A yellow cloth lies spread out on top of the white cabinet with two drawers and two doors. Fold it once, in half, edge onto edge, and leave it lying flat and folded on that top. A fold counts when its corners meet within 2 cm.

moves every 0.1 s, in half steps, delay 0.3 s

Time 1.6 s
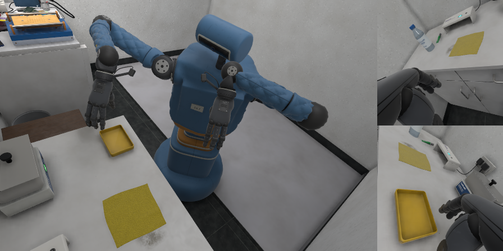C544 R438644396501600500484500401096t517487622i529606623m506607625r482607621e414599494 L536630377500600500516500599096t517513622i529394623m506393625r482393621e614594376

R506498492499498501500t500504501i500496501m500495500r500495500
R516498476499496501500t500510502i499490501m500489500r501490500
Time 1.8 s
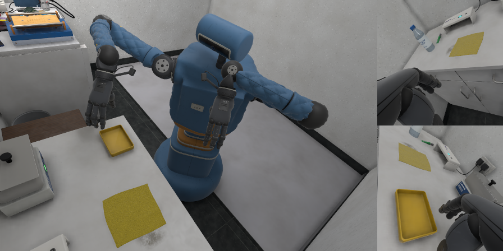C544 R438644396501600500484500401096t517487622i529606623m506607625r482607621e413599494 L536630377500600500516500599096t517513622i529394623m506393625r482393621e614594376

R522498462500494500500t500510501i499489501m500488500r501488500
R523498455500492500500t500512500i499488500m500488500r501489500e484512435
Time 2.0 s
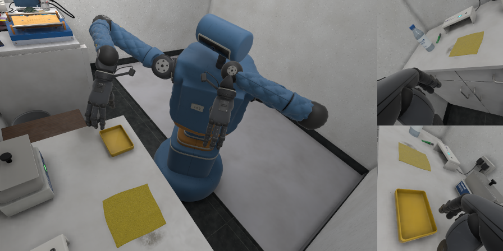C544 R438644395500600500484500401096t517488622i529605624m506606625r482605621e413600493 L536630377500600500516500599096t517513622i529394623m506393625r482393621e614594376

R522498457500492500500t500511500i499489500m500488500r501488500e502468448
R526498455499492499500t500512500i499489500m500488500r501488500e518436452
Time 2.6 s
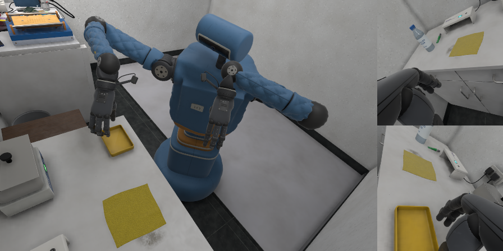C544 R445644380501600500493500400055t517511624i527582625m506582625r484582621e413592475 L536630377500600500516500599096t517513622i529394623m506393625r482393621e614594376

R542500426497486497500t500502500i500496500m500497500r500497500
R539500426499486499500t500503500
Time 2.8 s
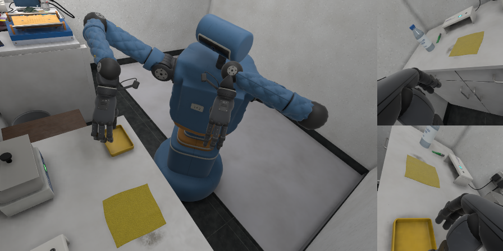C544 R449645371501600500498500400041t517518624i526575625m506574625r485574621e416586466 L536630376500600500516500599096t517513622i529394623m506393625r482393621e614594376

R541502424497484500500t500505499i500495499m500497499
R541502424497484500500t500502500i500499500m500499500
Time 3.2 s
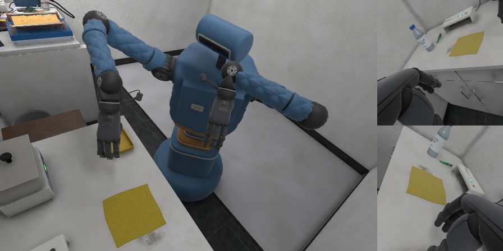C544 R458646354502600500509500400032t517523623i526570625m506571624r485572621e423581448 L536630376500600500516500599096t517513622i529394623m506393625r482393621e613594376

R539506426497484500500t500499500e528530420
R539508426497484500500e525546417
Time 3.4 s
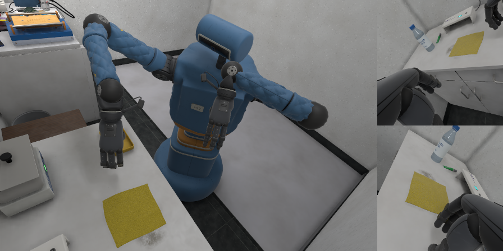C544 R462646346502600500515500401031t517523623i526570625m506571625r485572621e426581440 L536630376500600500516500599096t517513622i529394623m506393625r482393621e613594376

R539510426499482499500e527552421
R537510431499482499500
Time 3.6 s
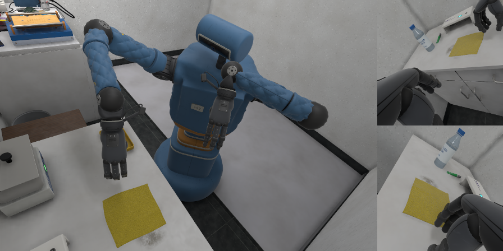C544 R466647337502600499521499402032t517523624i526571625m506571625r485572621e429584432 L536630376500600500516500599096t517513622i529394623m506393625r482393621e613594376

R532512444497482497500
R525512459496486499500
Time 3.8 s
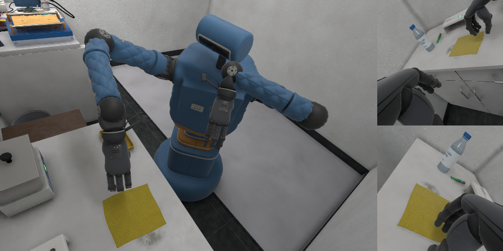C544 R470649329503600500528499404032t517522624i526571625m506571625r485572621e432589424 L536630376500600500516500599096t517513622i529394623m506393625r482393621e613594376

R512506480497492500500
hold
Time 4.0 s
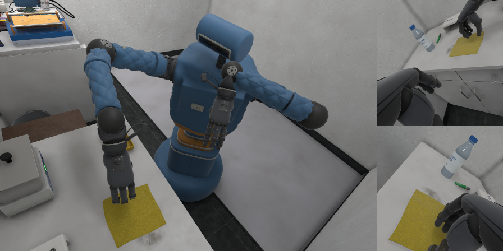C544 R474650322504600500534499406032t517522624i526571625m506571625r485572621e435593417 L536630376500600500516500599096t517513622i529394623m506393625r482393621e613594376

hold
hold
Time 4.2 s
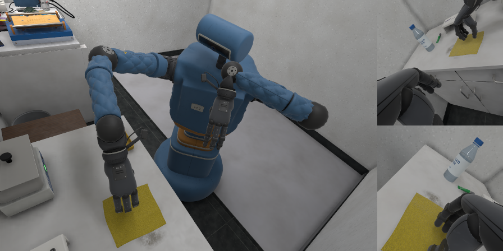C544 R475652319504600499538498407032t517522624i526571625m506571625r485572621e437595415 L536630376500600500516499599096t517513622i529394623m506393625r482393621e613594376

R501496501
R501494501
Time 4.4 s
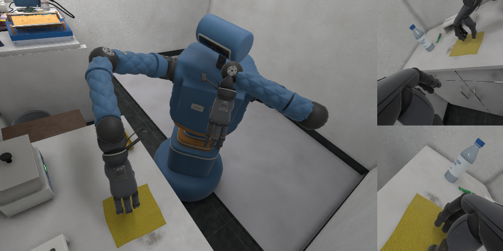C544 R475651320504600499538498408032t517522624i526571625m506571625r485572621e437595415 L536630376500600500516500599096t517513622i529394623m506393625r482393621e613594376

R503492503
hold
hold
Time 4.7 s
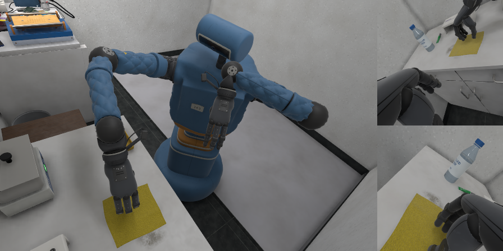C544 R475651319504600499538498407032t517522624i526571625m506571625r485572621e437595415 L536630376500600500516500599096t517513622i529394623m506393625r482393621e614594376

R503500503
R503510500
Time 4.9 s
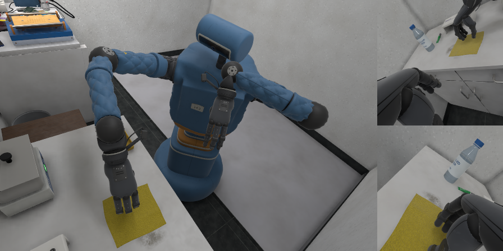C544 R475651320504600499538497407032t517522624i526571625m506571625r485572621e437595415 L536630376500600500516500599096t517513622i529394623m506393625r482393621e613594376

R506520497
R504524496e503522486
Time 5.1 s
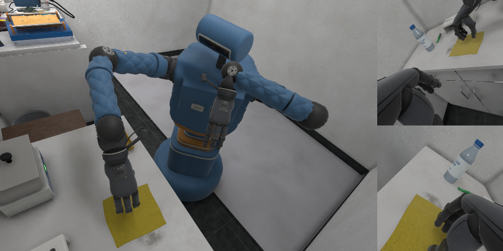C544 R475651320504600499538497407032t517522624i526571625m506571625r485572621e437595415 L536630376500600500516500599096t517513622i529394623m506393625r482393621e613594376

R506522497e503526486
R503518500e499524490
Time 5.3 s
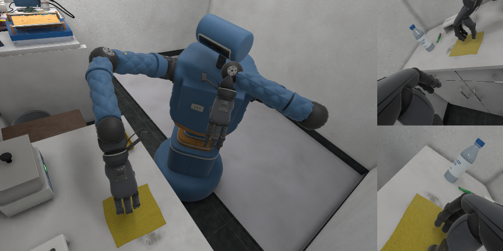C544 R476653319504600499538498407032t517522624i526571625m506571625r485572621e437596414 L536630376500600500516500599096t517513622i529394623m506393625r482393621e613594376

R503512500e502516493
R501518501
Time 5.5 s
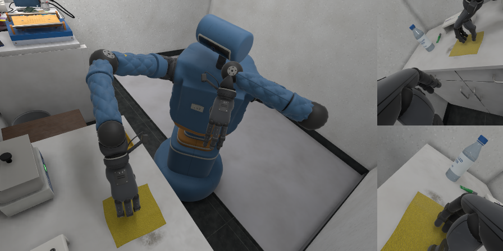C544 R476657318504600499538498407032t517522624i526571625m506571625r485572621e437599413 L536630376500600501516499599096t517513622i529394623m506393625r482393621e613594376

R501516501
R501516504
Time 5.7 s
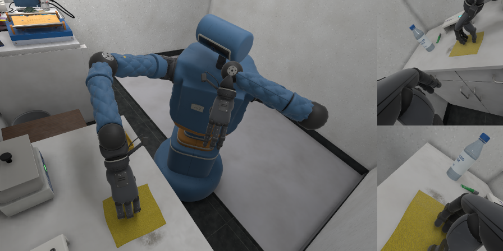C544 R476658318504600499538498407032t517522624i526571625m506571625r485572621e436600413 L536630376500600500516500599096t517513622i529394623m506393625r482393621e613595376

Rt500501500
hold
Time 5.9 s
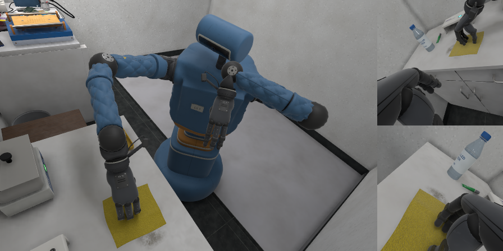C544 R476658318504600498538497407033t517522623i526571625m506571625r485572621e437600412 L536630377500600500516500599096t517513622i529394623m506393625r482393621e613594376

R500516503
R501516504 Lt500498501i500502501m500503500r500503500
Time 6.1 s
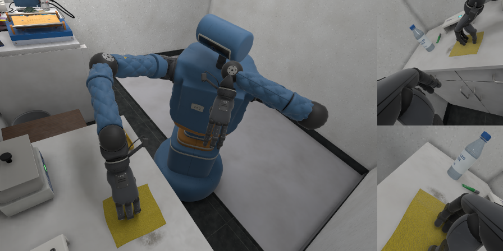C544 R476659318504600499538497407033t516522623i526571625m506571625r485572621e437600412 L536630377500600500516500599096t517513622i529394623m506393625r482393621e613594376

R504516507500506500500 Lt500492502i499508501m500508500r501508500
R508516511500512500500 Lt500489501i499511501m500512500r501512500
R514516517499516499500t502501501e500490503 Lt500489501i499512500m500512500r501512500
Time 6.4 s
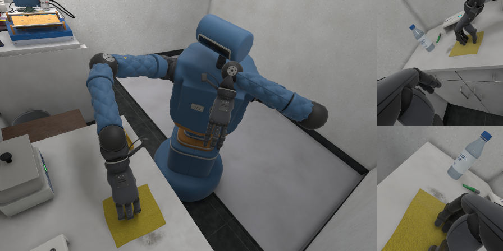C544 R476659318504600499538498407033t516522623i526571625m506571625r485572621e437600412 L536630377500600500516500599096t517513622i529394624m506393625r482393621e613595376

R517516520499520499500e497496503 Lt500488500i499511500m500512500r501512500
R518516522500524500500m500501500e499496504 Lt500489500i499512500m500512500r501512500
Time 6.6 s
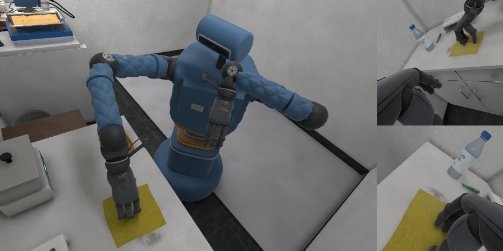C544 R476659318504600499535498406032t515522623i526571625m506571625r485572621e437598413 L536630376500600500516499599091t517507623i528400625m506399625r483399621e613595376

R519516523503524500500t504497502e503496500 Lt500489500i499512500m500512500r501512500
R519516523501524499500t504495502e501500499 Lt500489500i499512500m500512500r501512500
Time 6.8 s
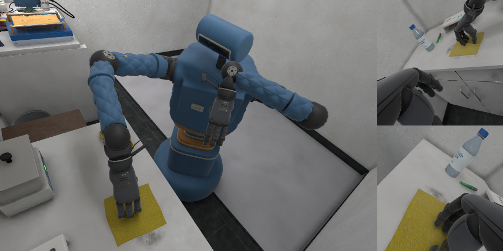C544 R478659320504600498529497404030t515525623i526571625m506571625r485572621e437597414 L536630376500600500516500599076t517500624i528408625m506407625r483407621e613594376

R518516522500522500500t504493502e503504494 L499498499t500490500i499511500m500512500r501512500
R515516519501520501500t503492501e501508496 L486498480499498501500t500491500i500505500m500505500r500505500e497486506
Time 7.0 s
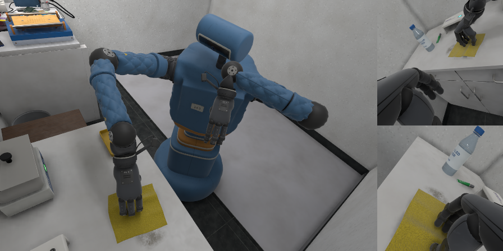C544 R480659321504600498520497402028t515527623i526571625m506571625r485572621e437595414 L536630376500600500516499599061t517493624i527416625m506415625r484415621e613594376

R512516516500516500500t503491501e502508493 L470498460t500497500i500501500r500504500e497468514
R508510511t502491501e501506496 L454502438500496503500t500493499i500506499m500503499e479478510
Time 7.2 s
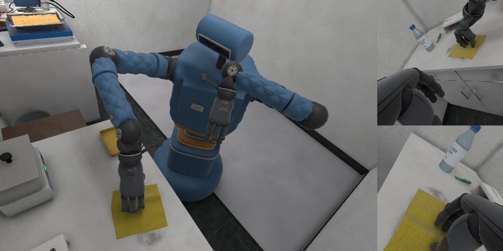C544 R481659323504600497511497401027t517528623i526571625m506572625r485572621e437595415 L536630376500600500516500599047t517486624i526423625m506422625r485423621e613595376

R503504509t502490501e501504496 L445502423499494504500t500499500i500502500m500503500e462498501
R500500506t500491501 L442506417497494506500t500496500i500503500m500501500
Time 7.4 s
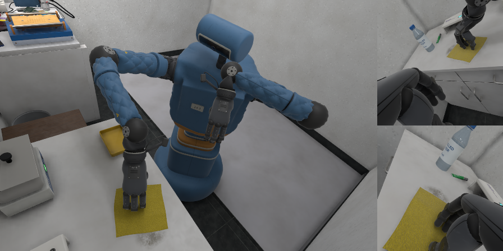C544 R483659324503600497505497400029t518526623i526571625m506572625r485572621e437595414 L534630373500600500515500599038t517481624i526427625m506426625r485427621e613591377

R500496506 L442510420497494506500t501484496i499508498m500504499
R501488504t498496501 L442516420497492506500t500499500i500499500m500501500
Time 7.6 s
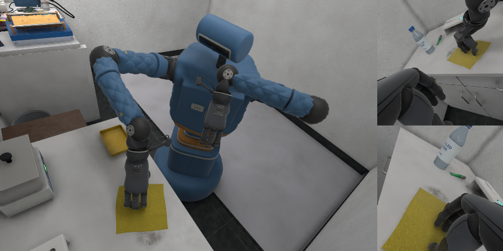C544 R483658325504600497503497400031t519524624i526571625m506572625r485572621e437595415 L528631366499600500514500599033t517478623i526430624m506428624r485428621e609590378

R499480501500500500500t498499500 L442520420497492506500
R485472495500494500500t498504499 L443528421497494506500m500498501
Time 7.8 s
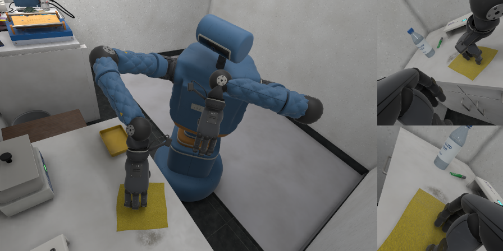C544 R483658325504600497503497400036t519519624i526571625m506572625r485572621e437595415 L522632357497600500511501599031t517477624i526430625m506428624r485429621e603592377

R468470490500486497500t499506499 L446534424497494506500
R448470484500478494500 L446542427497492506500e432552502
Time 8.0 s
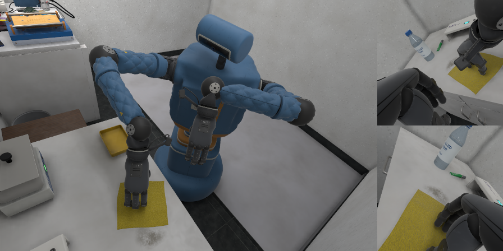C544 R483657325504600498503497400039t518516625i526571625m506572625r485572621e437594415 L515634348496600499508501600024t517472623i525432624m506430624r485429621e596595377

R438472479500472492500 L449548433497492506500t500501500
R445480481500472492500 L460548444497492506500
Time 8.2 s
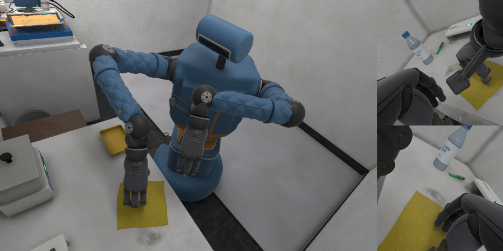C544 R481654324504600498506498400036t517519624i526571625m506572625r485572621e435595416 L509637339494600499506502600030t517476624i526429625m506429625r485429621e590598377

R462488487500478494500 L474542461497494506500
R483494497499486499500 L489524483
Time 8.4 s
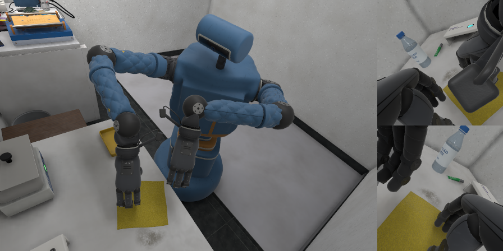C544 R474651322507600499515498401034t517522624i526571625m506572625r485572621e432598417 L503642331493600498503502600031t517477624i526429625m506429625r485429621e582604378

hold
R503496503
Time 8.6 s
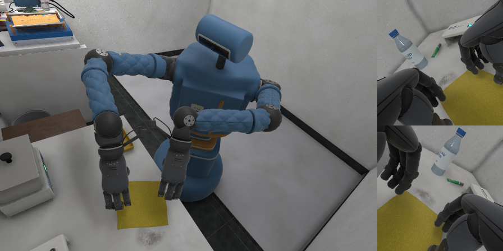C544 R469650320510599500524497403033t517522624i526571625m506572625r485572621e431602417 L498647325491600497500503600032t517477624i526429625m506429625r485429621e577607379

L501500501
L501500501
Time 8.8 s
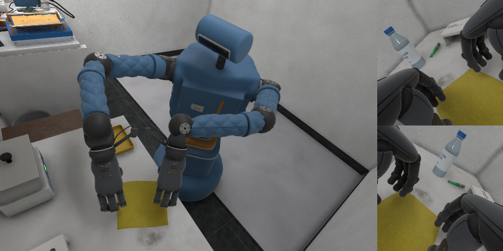C544 R467650320511599500528497404033t517522624i526571625m506572625r485572621e430603417 L497649324491600497500503600032t517477624i526429625m506429625r485429621e577608379

hold
hold
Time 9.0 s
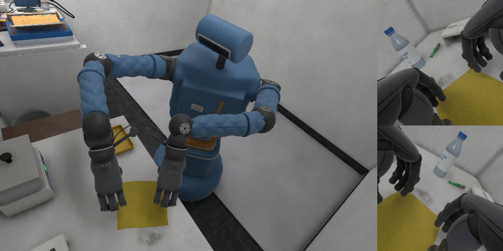C544 R467649320511599499528496404033t517522624i526571625m506572625r485572621e430603417 L497649324490599497500503600032t517477624i526429625m506429625r485429621e576608379

L506496503
L507494504
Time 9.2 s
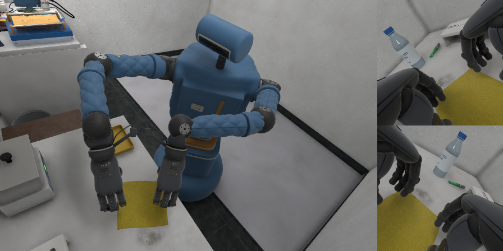C544 R467650320511599499528496404033t517522624i526571625m506572625r485572621e430603417 L497649324490599497500503600032t517477624i526429625m506429625r485429621e576608379

R506496503
hold
